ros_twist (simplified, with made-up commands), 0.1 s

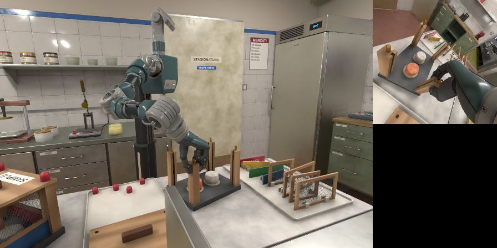R 473 -479 143, 0 2 -100, 50 87 2, 20, tips 14 30 124, 23 64 125, 6 65 125, -10 43 56, -22 42 51. Base. Camera 717 -1018 406, -43 88 -19, 90 44 -2

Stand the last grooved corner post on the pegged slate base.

twist: {linear: {x: 0.000, y: 0.000, z: 0.000}, angular: {x: 0.00, y: 0.00, z: 0.00}}
gripper: {position: 0.005}
thumb: {thumb_x: 0.000, thumb_y: 0.000, thumb_z: 0.000}
index: {index_x: 0.000, index_y: 0.000, index_z: 0.000}
middle: {middle_x: 0.000, middle_y: 0.000, middle_z: 0.000}
ring: {ring_x: 0.000, ring_y: 0.000, ring_z: 0.000}
little: {little_x: 0.000, little_y: 0.000, little_z: 0.000}
cmd_vel: {linear: {x: 0.000, y: 0.000}, angular: {z: 0.00}}
